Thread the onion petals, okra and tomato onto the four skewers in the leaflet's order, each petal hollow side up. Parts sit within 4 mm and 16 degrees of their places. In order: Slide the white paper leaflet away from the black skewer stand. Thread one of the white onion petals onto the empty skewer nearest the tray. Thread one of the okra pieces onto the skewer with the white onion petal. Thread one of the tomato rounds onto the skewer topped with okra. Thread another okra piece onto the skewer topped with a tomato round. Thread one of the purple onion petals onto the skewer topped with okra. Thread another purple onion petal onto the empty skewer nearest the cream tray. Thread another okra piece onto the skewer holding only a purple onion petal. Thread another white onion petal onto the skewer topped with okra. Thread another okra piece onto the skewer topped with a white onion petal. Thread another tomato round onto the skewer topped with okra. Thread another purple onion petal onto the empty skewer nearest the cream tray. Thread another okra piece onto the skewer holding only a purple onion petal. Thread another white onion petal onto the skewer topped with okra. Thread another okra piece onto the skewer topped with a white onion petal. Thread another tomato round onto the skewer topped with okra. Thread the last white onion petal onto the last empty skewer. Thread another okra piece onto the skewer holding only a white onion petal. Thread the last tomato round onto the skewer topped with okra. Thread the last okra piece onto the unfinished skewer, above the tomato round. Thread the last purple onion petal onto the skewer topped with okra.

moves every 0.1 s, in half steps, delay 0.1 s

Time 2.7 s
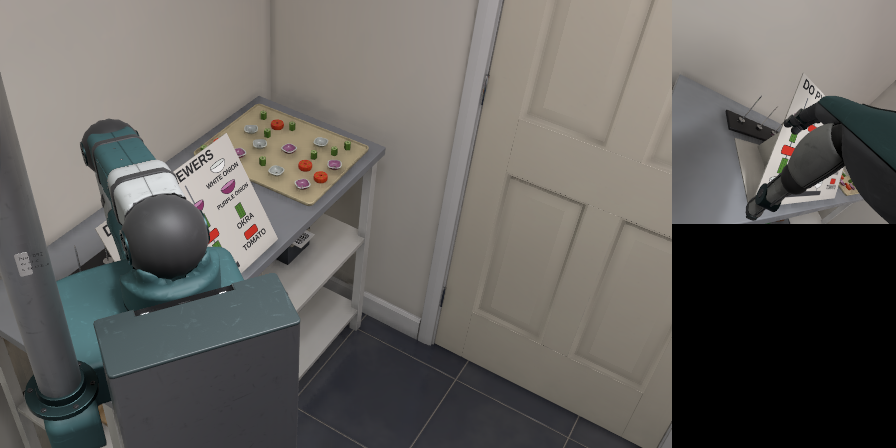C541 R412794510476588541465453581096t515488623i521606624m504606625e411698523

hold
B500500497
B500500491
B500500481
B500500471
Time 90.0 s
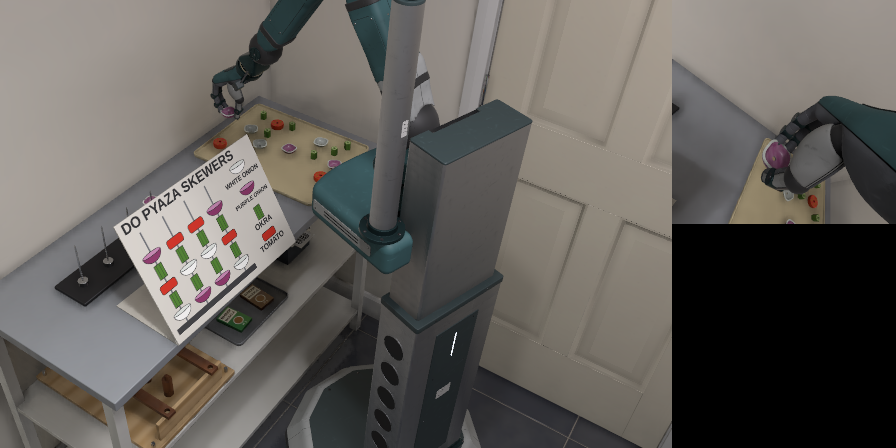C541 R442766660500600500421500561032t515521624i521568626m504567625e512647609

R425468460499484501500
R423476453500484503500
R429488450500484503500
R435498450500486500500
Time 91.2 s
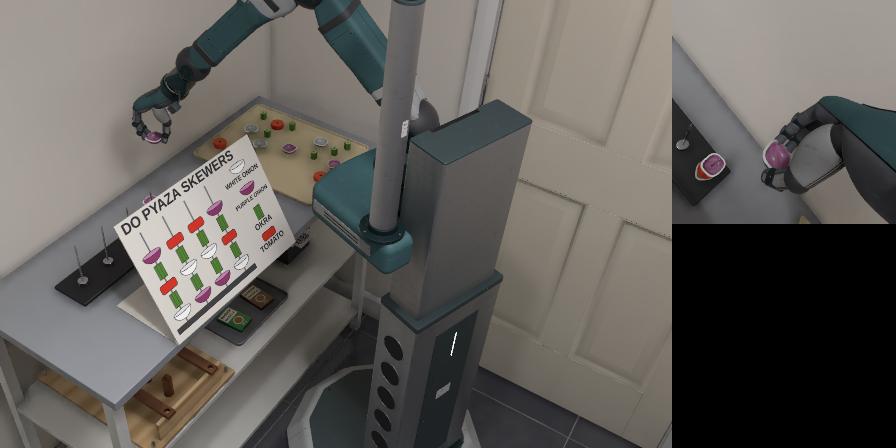C541 R402769628501600500405501531032t515521624i521568626m504567625e493657601

R453568418500484500500
R459572421500484500500
R465570429499486501500
R471564440500490503500
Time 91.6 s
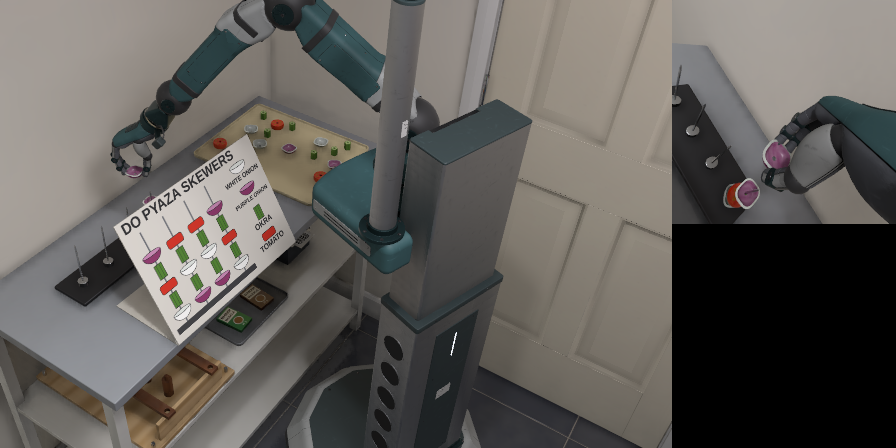C541 R392783612501600500402501520032t515521624i521568626m504567625e481667597

R482548461500494503500
R492532479500496500500
R498516490
hold
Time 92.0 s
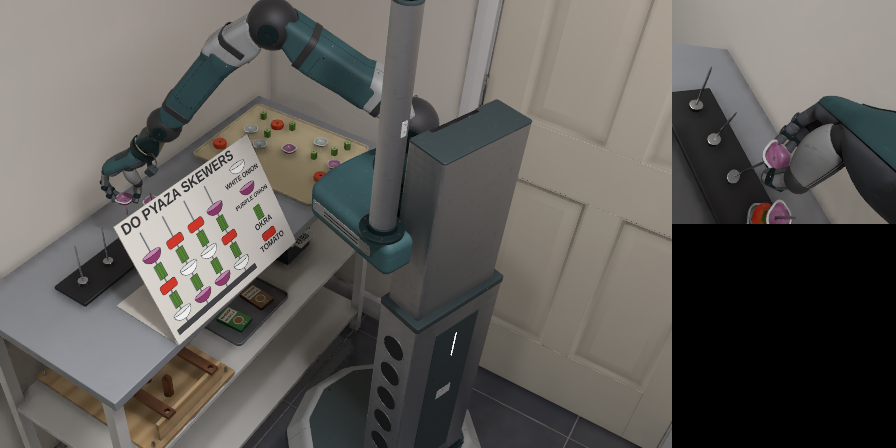C541 R388793603500600500401500514032t515521624i521568626m504567625e475675594

hold
hold
R501504501
R501510501
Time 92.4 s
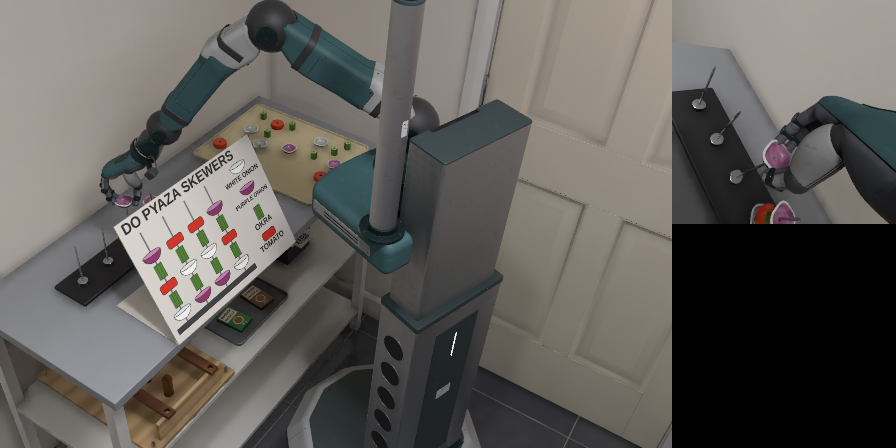C541 R388794602500600500401500514032t515521624i521568626m504567625e475675594

R501514501
R500518500
R500522500498500496500
R497528500498500490500
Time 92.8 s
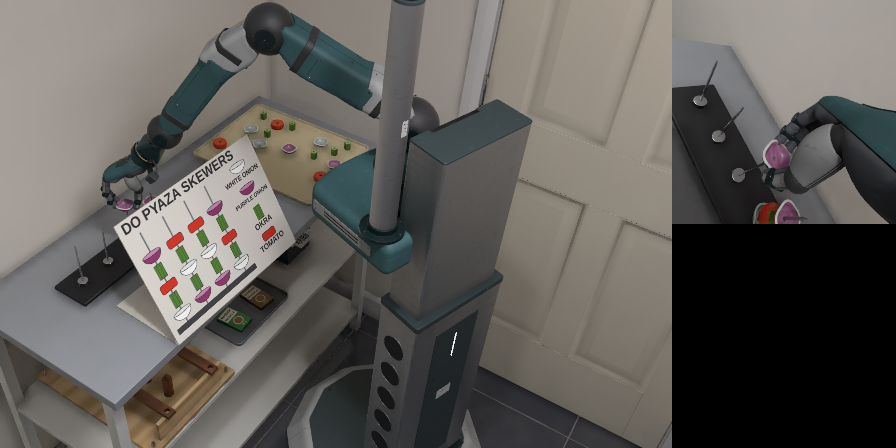C541 R388797603501600500401501514032t515521624i521568626m504567625e474677594

R496534502498500485500
R494538500496500480500
R496542502497500483500
R497544500498500490500
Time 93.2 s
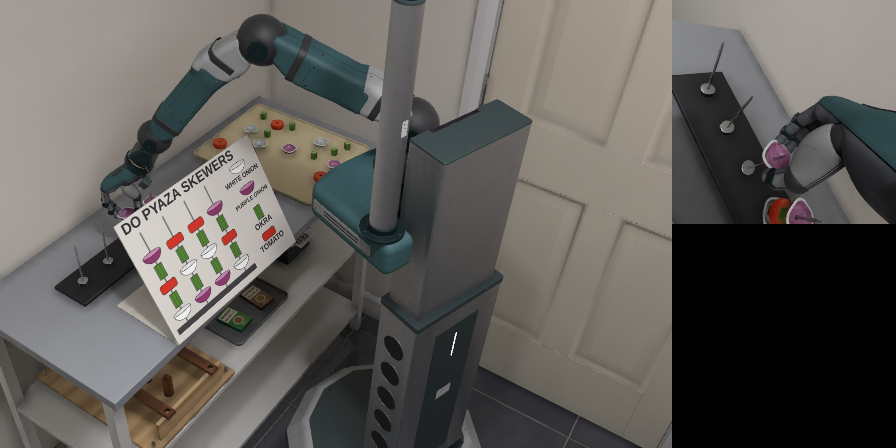C541 R387805603513599498402513514032t515520624i521568626m504567625e470683594

R499542501
R500542500
R500540500
R500538500
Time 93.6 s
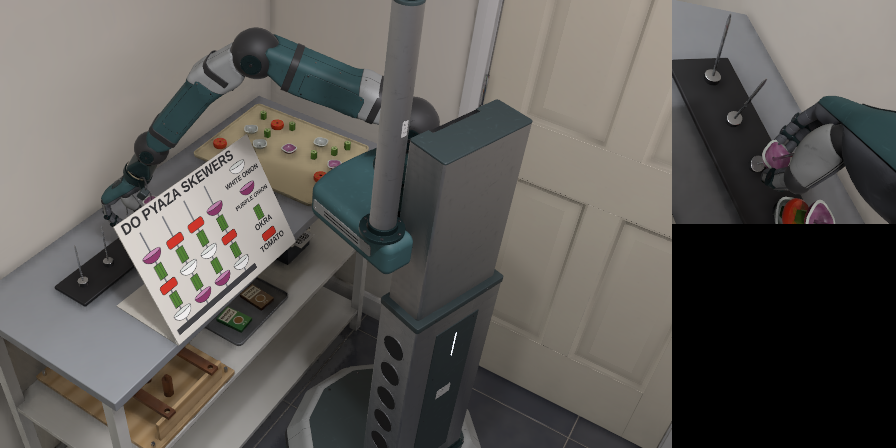C541 R387814603515599498402516514032t515520624i521568626m504567625e467691595

R500532500
R500526500
R500520500
R500514500
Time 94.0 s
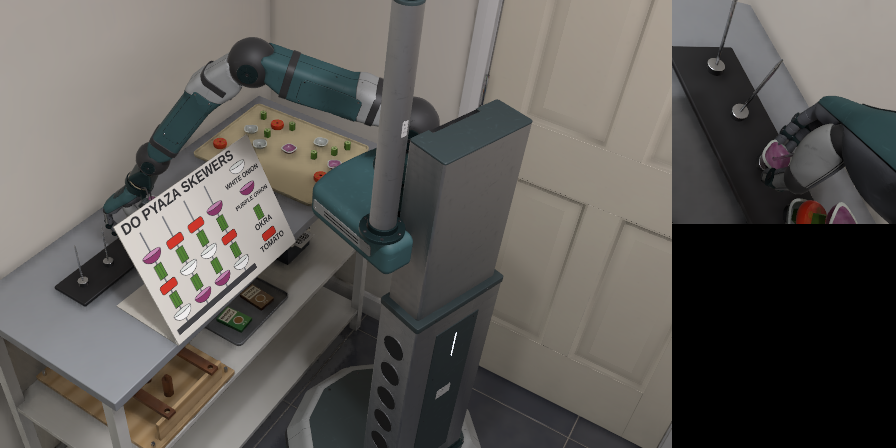C541 R387820603515599498402516514032t515520624i521568626m504567625e465696595

hold
hold
hold
Rt500505499i500497499m500499500
R500498500t500501500i500499500m500499500
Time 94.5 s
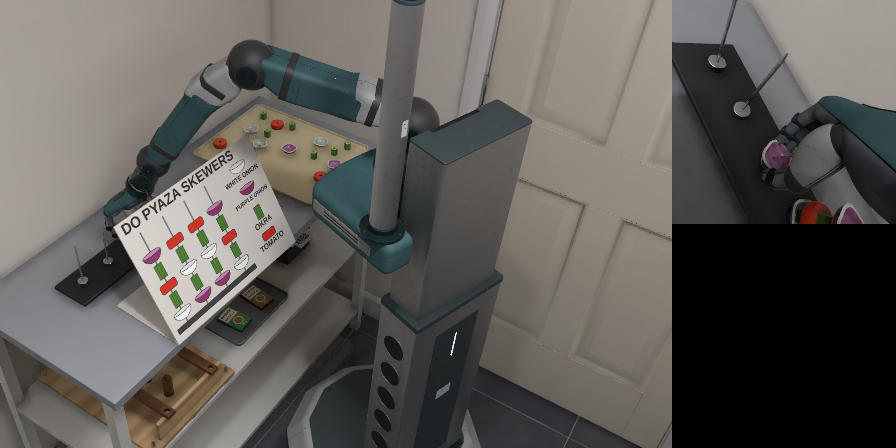C541 R387821603515599498402515514032t515520624i521568626m504567625e464698595

R500496500t500498500i500502500m500502500
R500494500t500496500i500504500m500504500
R500482500t500494500i500510500m500511500
R500464500i500508500m500509500
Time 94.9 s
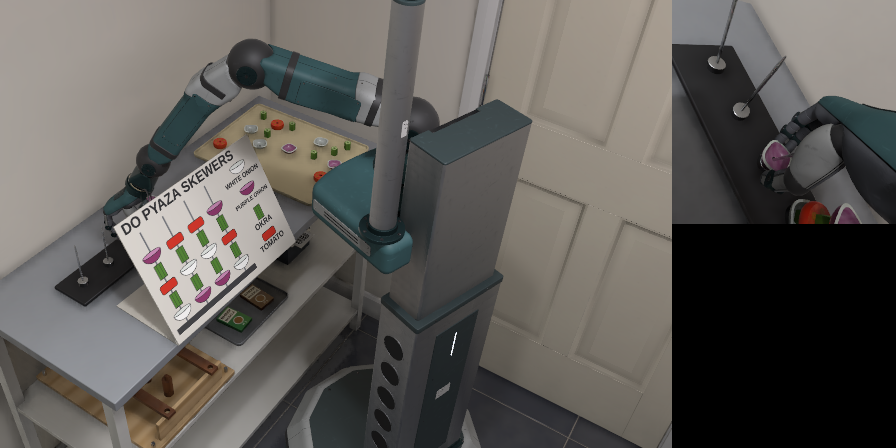C541 R387821603515599498402515514038t515517624i521571626m504570626e465697595

R500434500t501500500i500505500
R501414501500500500500m500501500
R504422504502500507500
R506442505502500515500t500501500
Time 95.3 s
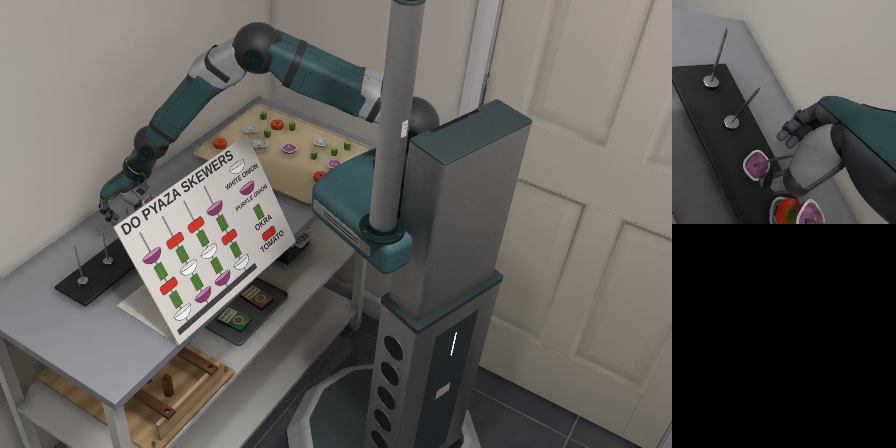C541 R387806603514599498402514514047t515515624i521578626m504578626e468688595

R506454505504502520500
R507456510504502520500
R512454528502506513500
R519454550502510504500
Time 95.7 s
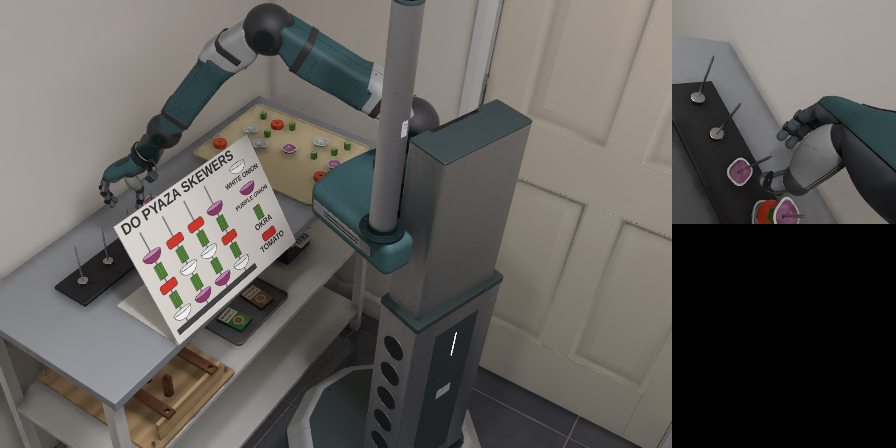C541 R388796605500600500401500515047t515516624i521578626m504577626e473678595

R525466573500514500500
R532482589500516500500
R542498599500520500500
R546506603500520500500
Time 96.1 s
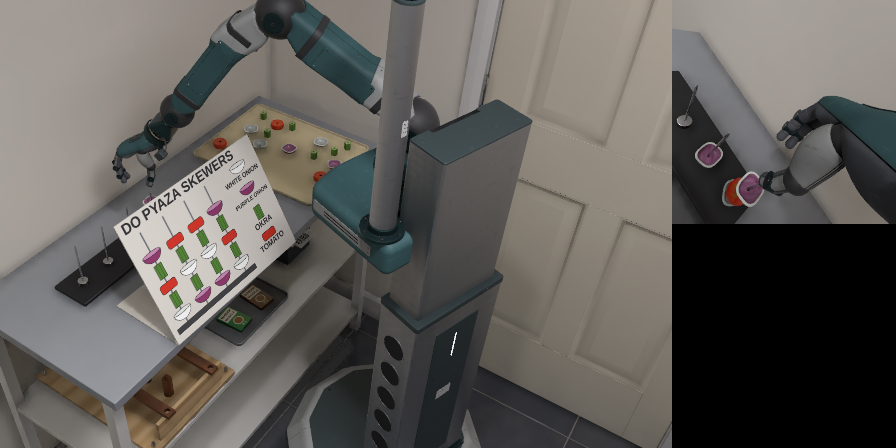C541 R394790620499600500403499526047t515516624i521578626m504577626e478672600

R552512603500520497500
R556514604500520497500
R560516603500522500500
R562518601501522501500
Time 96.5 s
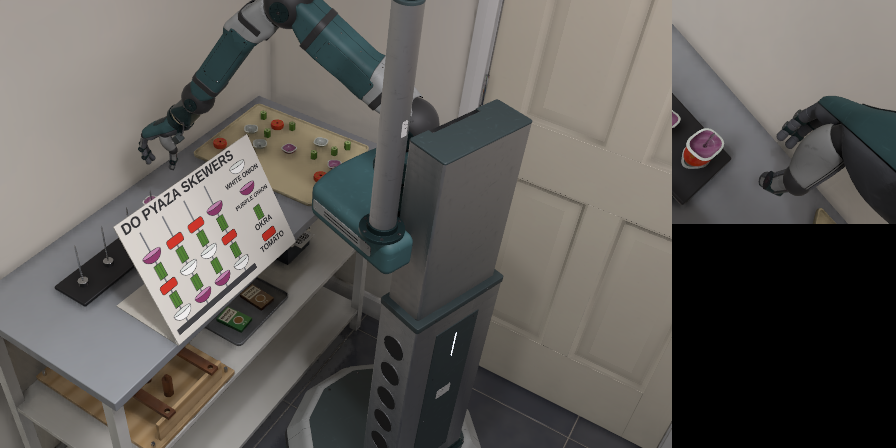C541 R405793641500600500408500540047t515516624i521578626m504577626e482671610

R562520598500520500500
R563520597501520499500
R566520597500522500500
R567520598500522500500
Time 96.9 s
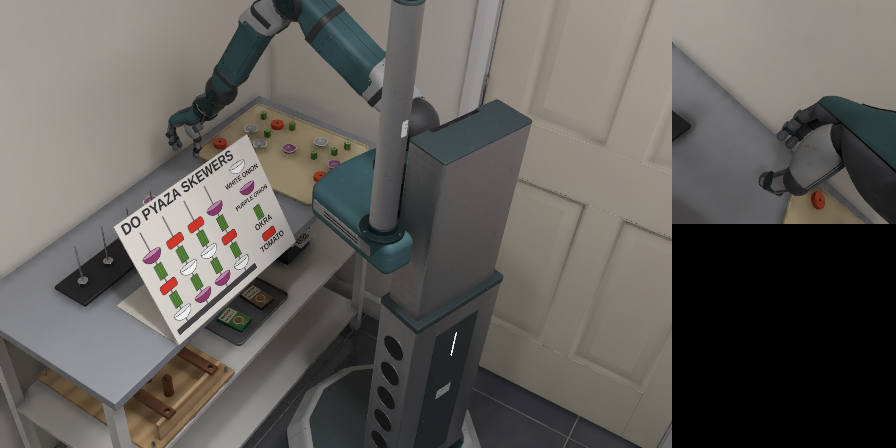C541 R417797661500600500416500554047t515516624i521578626m504577626e486672620

R567522595500522500500
R567522595500520500500
R567522595501520499500
R568522594500520500500
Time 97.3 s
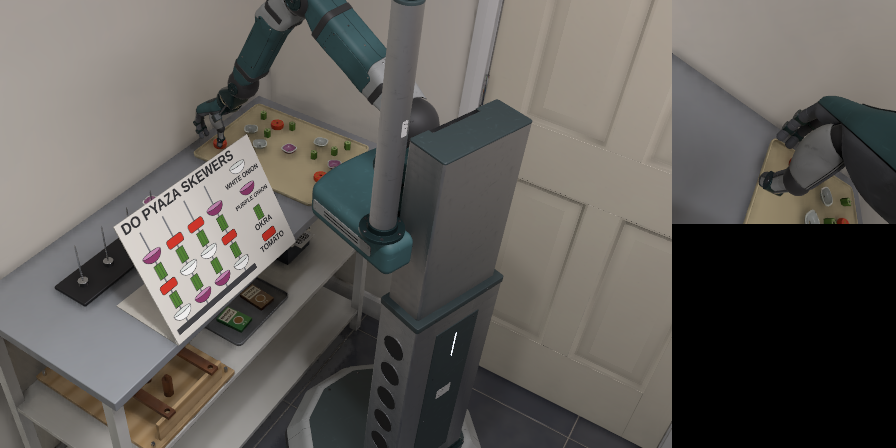C541 R431802680500600500425500567047t515516624i521578626m504577626e491675630

R568524594500520500500
R568524594501520501500
R568526594501520501500
R567526592500520500500
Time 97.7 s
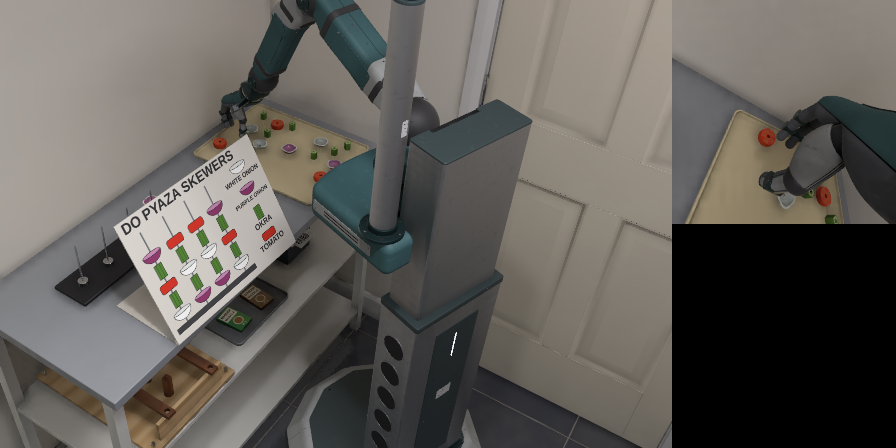C541 R444807699500600500436500577047t515516624i521578626m504577626e497680640

R566530591500518500500
R565534588501518499500
R558538579501516501500
R548538566501512501500
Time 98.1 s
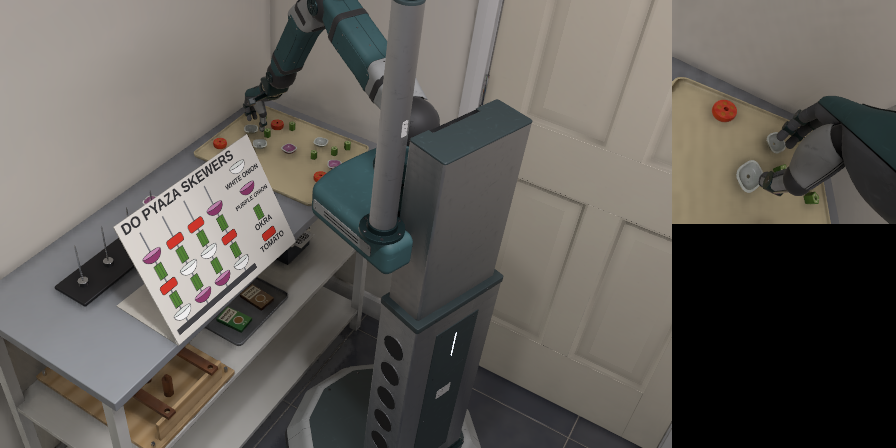C541 R457813717500600499447501585047t515516624i521578626m504577626e503689650

R533532544501508499500
R522522526
R510512512501502501500
R503504506501502501500
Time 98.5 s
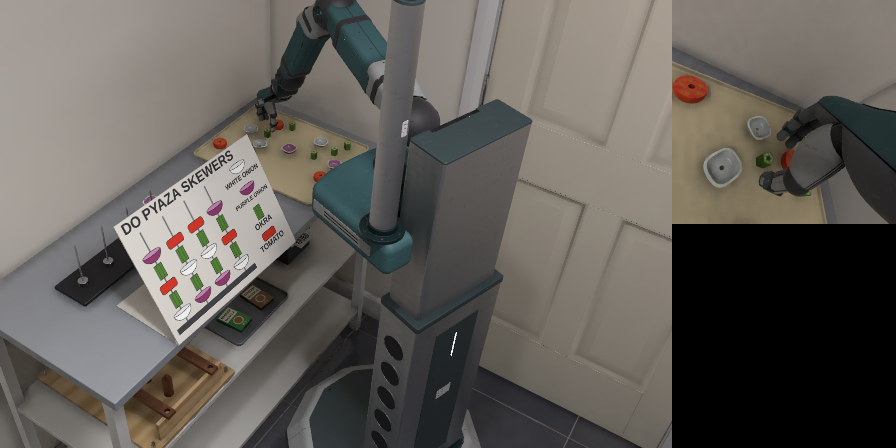C541 R463819726500600500452500587047t515516624i521578626m504577626e506696655

hold
hold
R500506500t500505500i500494500m500494500
R497514503
R496522504t500505500i500494500m500494500
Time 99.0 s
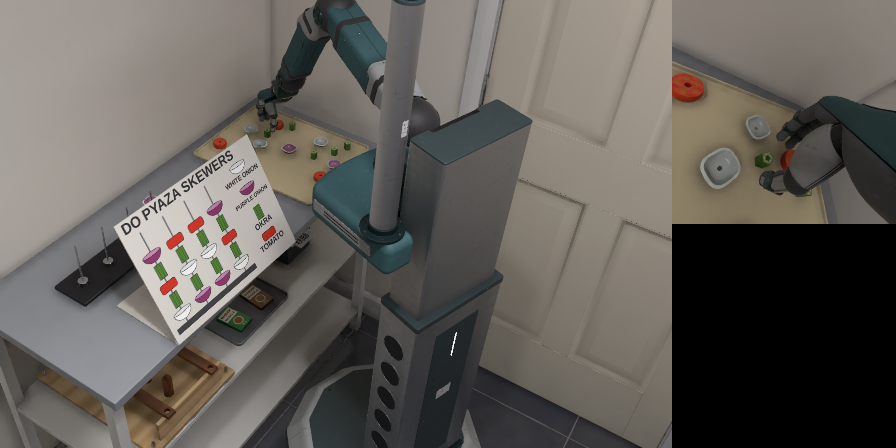C541 R463820726500600500452500588042t515518624i521575626m504575626e506698655

R496526504t500504500i500494500m500494500
R499524501t500504500i500494500m500494500
R500520500t500504500i500494500m500494500
R500512500t500504500i500494500m500494500
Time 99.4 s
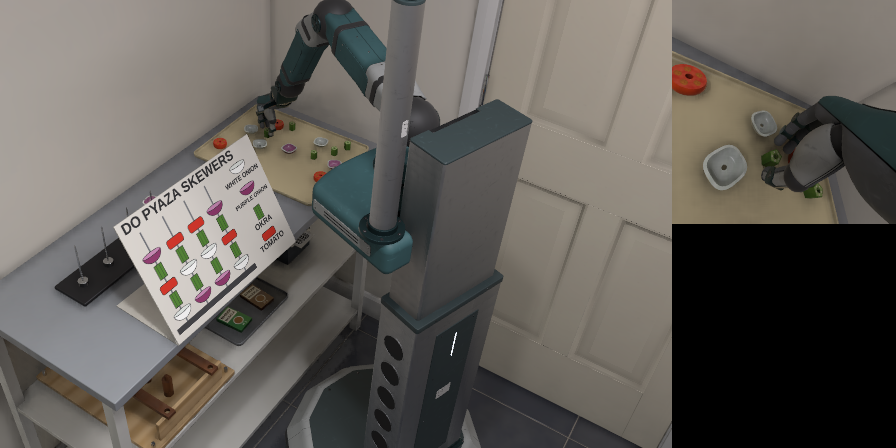C541 R463826727500600500452500588029t515523624i521567626m504567626e506702656

R500508500t500505500i500494500m500494500
R500504500t500505500i500494500m500494500
Rt500505500i500493500m500494500
Rt500505500i500493500m500494500
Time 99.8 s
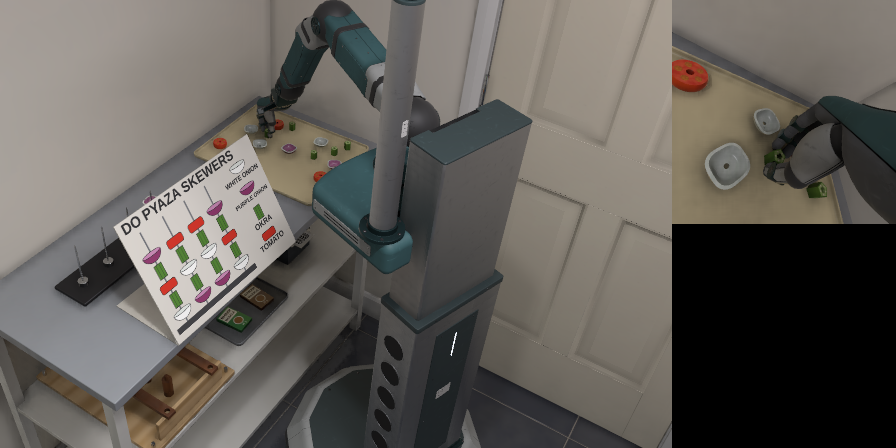C541 R463827727500600500452500588017t516528625i521560626m504560626e505704657

Rt500505500i500493500m500494500
Rt499500500i500493499m500494499
Rt500504499i499496499m501498499
R500498500t500509497i499495497m501498498
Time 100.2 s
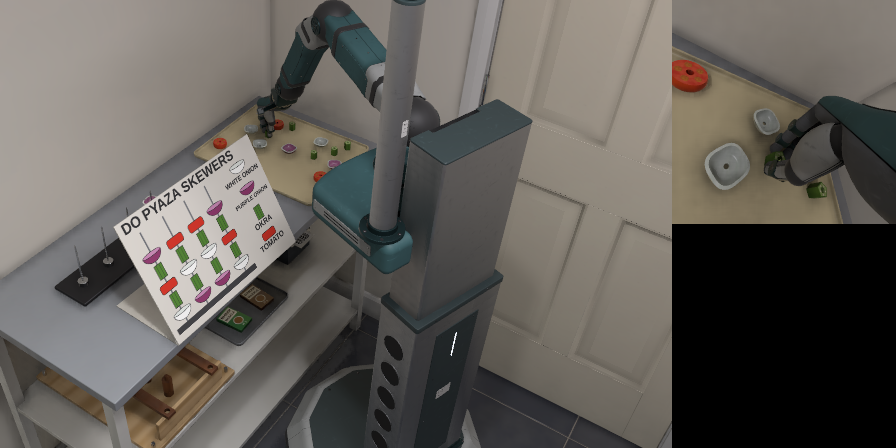C541 R463827727500600500452500588010t515529625i522554626m503554626e505704657

R500486500t501513496i499495497
R500468500
R496450493500498500500
R490438485500496500500t500509498m500496498
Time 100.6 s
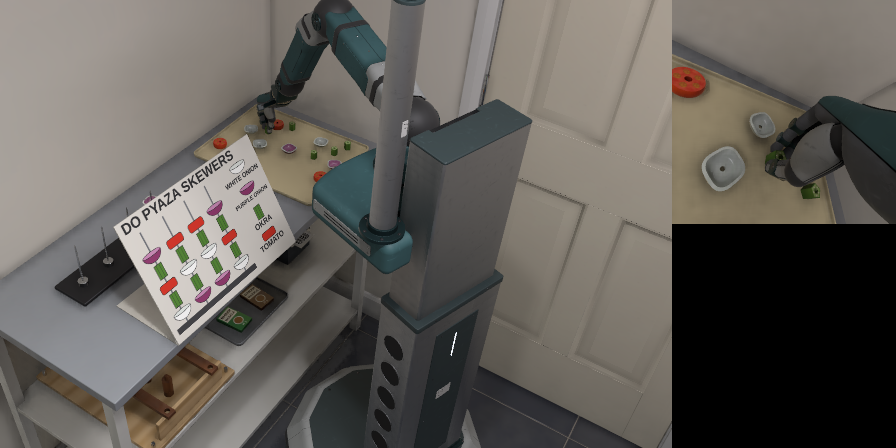C541 R463823727500600500452500588009t516532624i521555626m504556626e506701656

R478436468499494499500i499493498
R466442452499490499500
R452452434500486500500
R445460421500484500500
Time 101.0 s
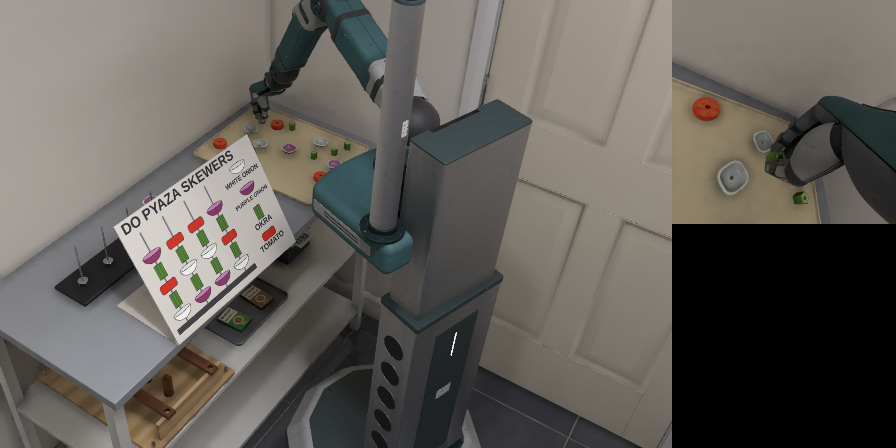C541 R457810719500600500447500585009t516531624i521555626m504556625e505689651

R439468413500482500500
R436476410499482499500
R434480409499482499500
R433480408500480500500
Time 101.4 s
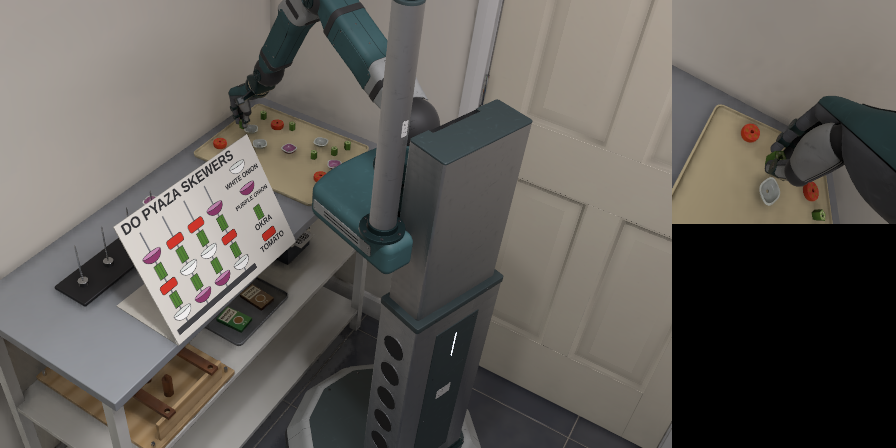C541 R445804701500600500437500577009t516531624i521555626m504556625e499680642

R433478408500480500500
R434480406499480499500
R434480406497480500500
R434480406499480501500
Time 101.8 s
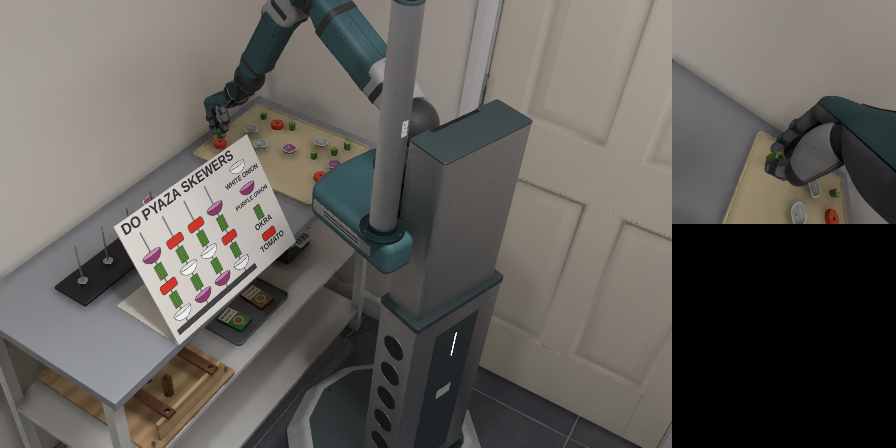C541 R432800682500600500426500567009t516531624i521555626m504556625e494675633

R434480406500480500500
R436482405500478500500
R437482403500478500500
R438482402500480500500
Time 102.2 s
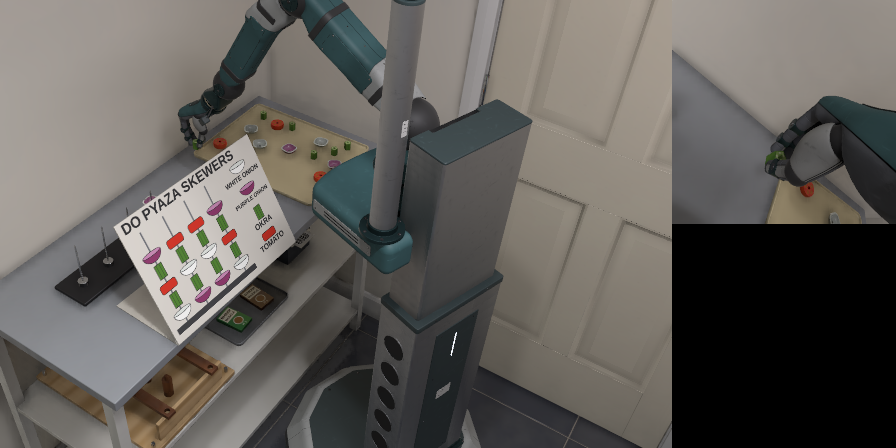C541 R418795663500600501416500555009t516531624i521555626m504556625e488672623

R440482403499480501500
R440482403500480500500
R443484400500478500500
R444486399500480500500
